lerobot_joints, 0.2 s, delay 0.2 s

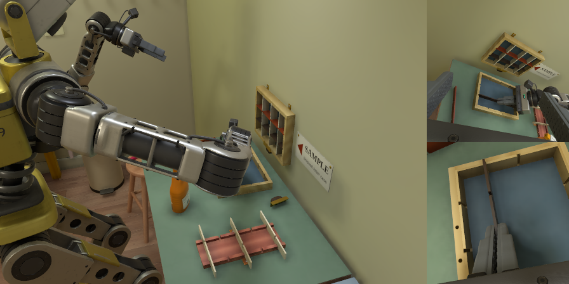R joints 69 50 -95 95 -88 37 -30, 482 -136 31, 23 54 -81, 92 -39 0, 2. L joints 36 38 -10 137 -118 83 42, 431 128 333, 66 -59 -46, -43 -80 41, 110. Torso joints 312. Base. Camera -51 -844 666, 48 70 -52, 81 -58 -3
{"right_j1.pos": 68.7, "right_j2.pos": 50.0, "right_j3.pos": -95.1, "right_j4.pos": 94.9, "right_j5.pos": -87.9, "right_j6.pos": 37.0, "right_j7.pos": -29.9, "right_grip.pos": 2, "left_j1.pos": 36.0, "left_j2.pos": 38.0, "left_j3.pos": -10.2, "left_j4.pos": 137.4, "left_j5.pos": -118.5, "left_j6.pos": 83.1, "left_j7.pos": 42.2, "left_grip.pos": 100, "t1.pos": 311.8, "forward.pos": 0.0, "left.pos": 0.0, "turn_left.pos": 0.0}

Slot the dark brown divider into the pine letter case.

{"right_j1.pos": 68.8, "right_j2.pos": 49.0, "right_j3.pos": -97.3, "right_j4.pos": 93.3, "right_j5.pos": -86.9, "right_j6.pos": 35.0, "right_j7.pos": -31.1, "right_grip.pos": 0, "left_j1.pos": 36.0, "left_j2.pos": 38.0, "left_j3.pos": -10.3, "left_j4.pos": 137.3, "left_j5.pos": -118.5, "left_j6.pos": 83.0, "left_j7.pos": 42.1, "left_grip.pos": 100, "t1.pos": 311.9, "forward.pos": 0.0, "left.pos": 0.0, "turn_left.pos": 0.0}
